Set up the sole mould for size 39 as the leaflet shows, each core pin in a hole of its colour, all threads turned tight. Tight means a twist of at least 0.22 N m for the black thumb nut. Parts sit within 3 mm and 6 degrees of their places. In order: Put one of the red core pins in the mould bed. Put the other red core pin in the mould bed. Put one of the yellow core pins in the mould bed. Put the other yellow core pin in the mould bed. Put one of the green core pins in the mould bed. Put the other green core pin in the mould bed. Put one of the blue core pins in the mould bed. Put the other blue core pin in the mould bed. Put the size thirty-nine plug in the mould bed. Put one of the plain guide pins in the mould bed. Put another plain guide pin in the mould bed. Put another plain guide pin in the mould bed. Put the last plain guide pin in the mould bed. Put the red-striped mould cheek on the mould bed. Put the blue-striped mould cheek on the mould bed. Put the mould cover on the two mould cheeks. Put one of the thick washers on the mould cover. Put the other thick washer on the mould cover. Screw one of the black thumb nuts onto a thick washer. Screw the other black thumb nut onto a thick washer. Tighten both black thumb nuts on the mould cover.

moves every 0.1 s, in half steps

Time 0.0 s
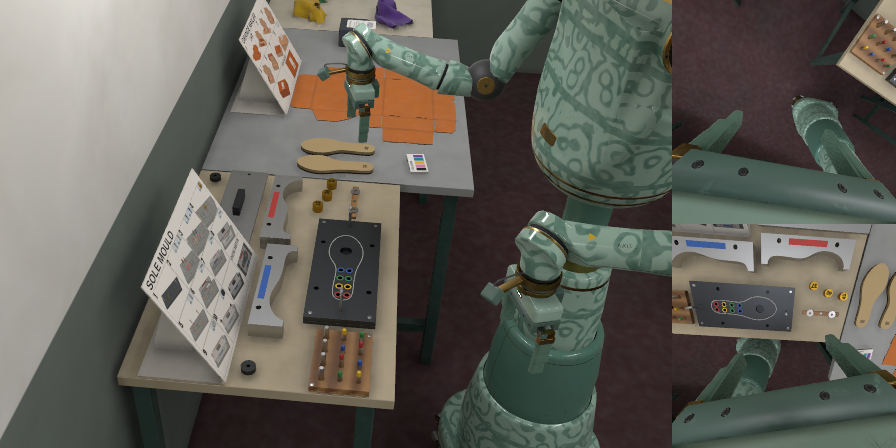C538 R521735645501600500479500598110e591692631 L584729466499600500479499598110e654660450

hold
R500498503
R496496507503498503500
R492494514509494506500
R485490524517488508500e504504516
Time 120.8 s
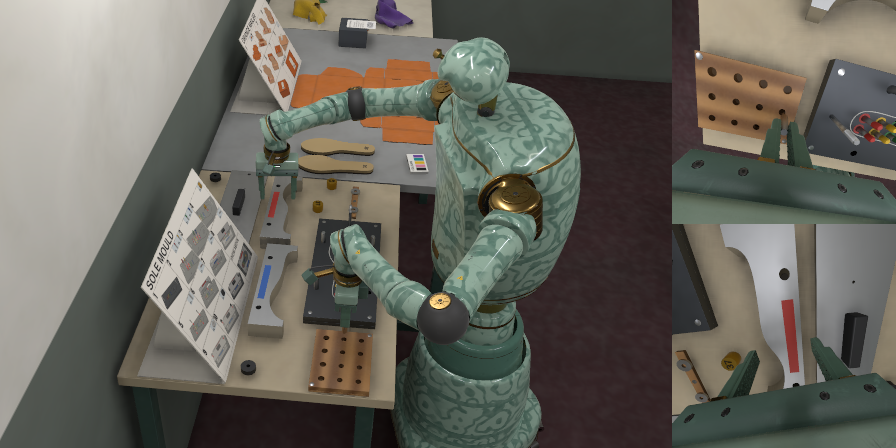C538 R471803665501600500400501497072e523754714 L516800549499600499508501600011e556737487

L541494593
L541494593
L541496593
L539496591
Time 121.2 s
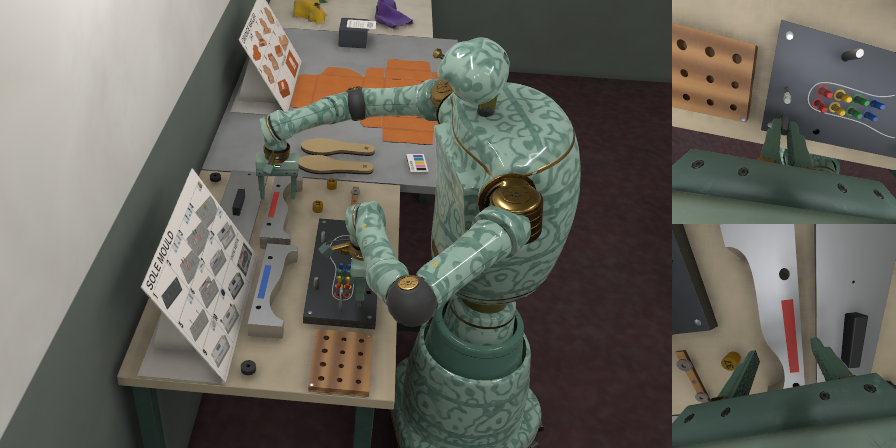C538 R471803665501600500400501497072e523754714 L525800570499600499508501600011e543737498

L536496580
L531498566
L520506545
L512512525
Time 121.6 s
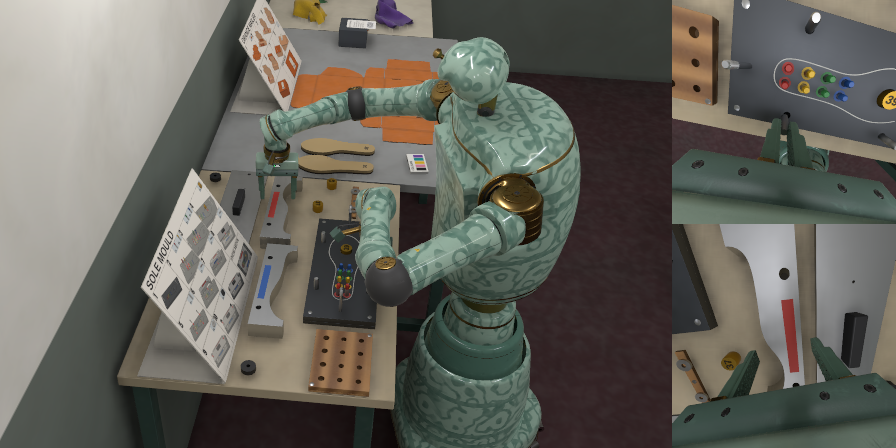C538 R471803666501600500400501497072e523754714 L530801583499600499508501600011e533737510

L504510510
hold
hold
hold
L503504500
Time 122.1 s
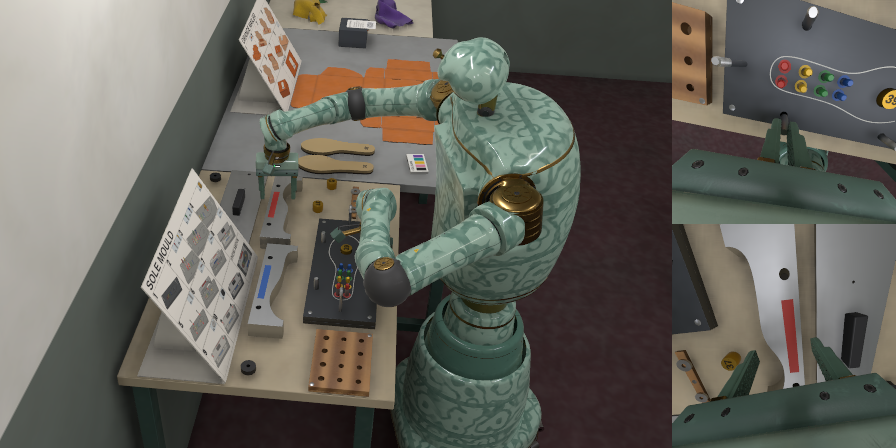C538 R471803665501600500400501497072e523754714 L530801584499600500508501600011e533739512

L504508499
L501510499
L500510500
L500512500
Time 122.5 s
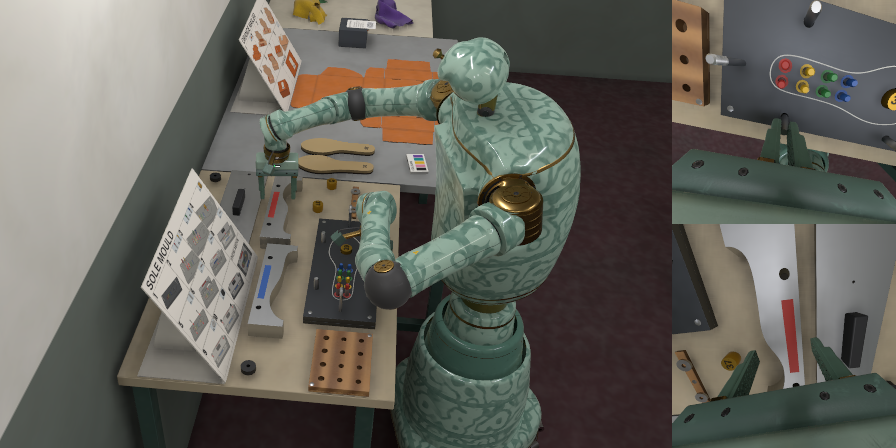C538 R471803665501600500400501497072e523754714 L530804584499600500508501600011e533740512

L501514499
L501514499
L501512501
L501506501
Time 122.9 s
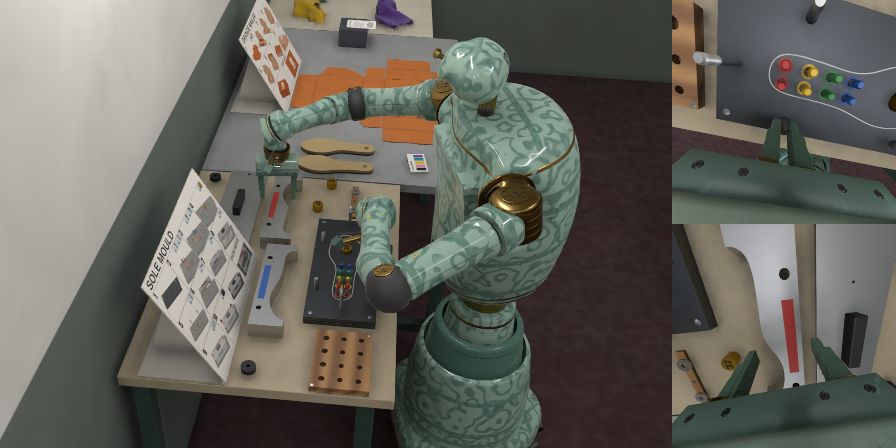C538 R471803665501600500400501497072e523754714 L530807584499600500508501600011e534743512

hold
hold
R500516500500500503494 L501502499500500500512
R500532500
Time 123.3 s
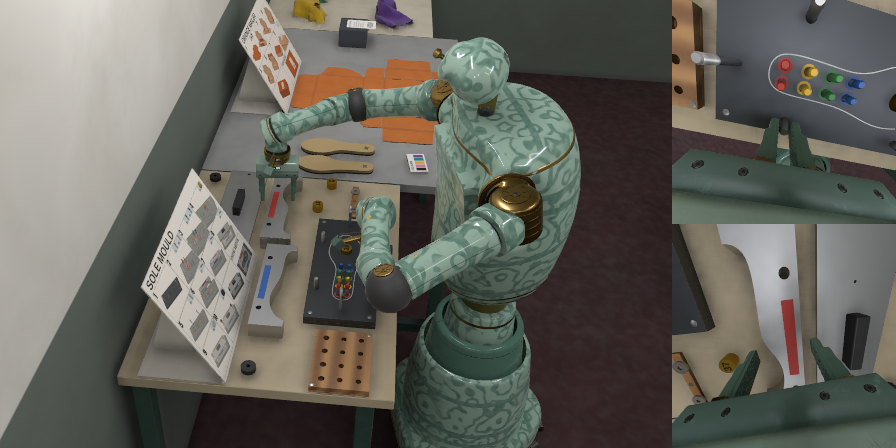C538 R471805666500600500400500497066e524755714 L530807583499600499508501600023e534743512

R501526499
R501516499 L500494500
R500526500 L501476499e500490497
R501542501 L501456496
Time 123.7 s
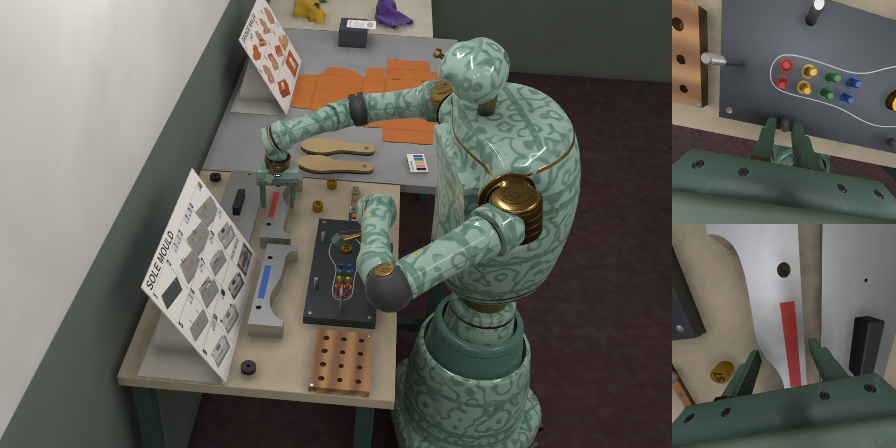C538 R471812666500600500400500497066e525759713 L531804583499600499508501600023e534742511

R501540499 L498442479
R501528499 L494436458500498500528
R500512500 L492442434
R501502501500500500460 L489454417
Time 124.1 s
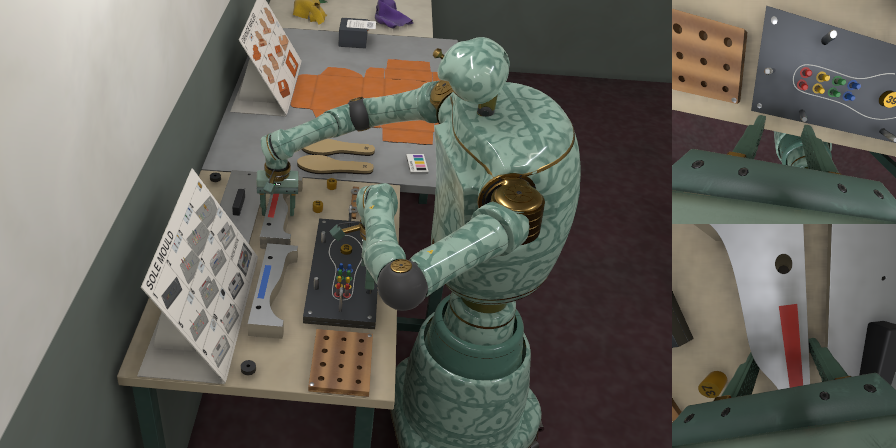C538 R471817665500600500400500497064e526762712 L529791572498600500508500600051e539732502

R503498500500500500460 L488460407
R501498499500500500460 L487462404
R501498499500500500490 L488462407
R503498500500500500490 L486464405
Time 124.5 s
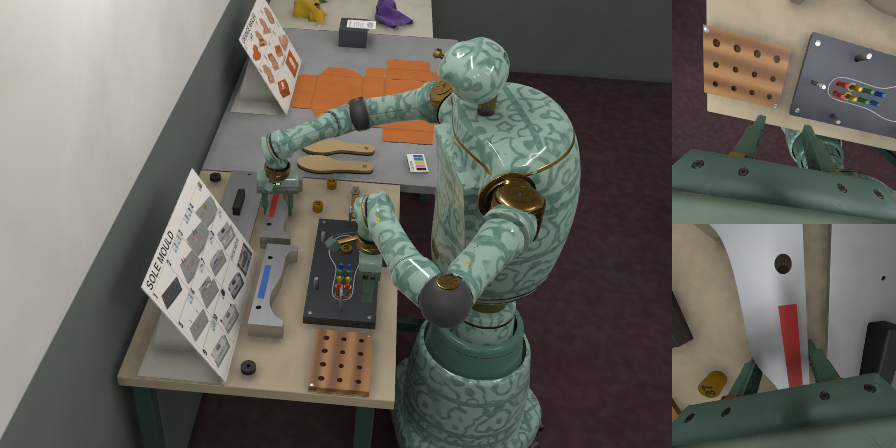C538 R471817665500600500400500497055e526762712 L526782551499600500508500600051e556726487

R503498500500500500490 L486464405
L487464404
L489464405
L488466410
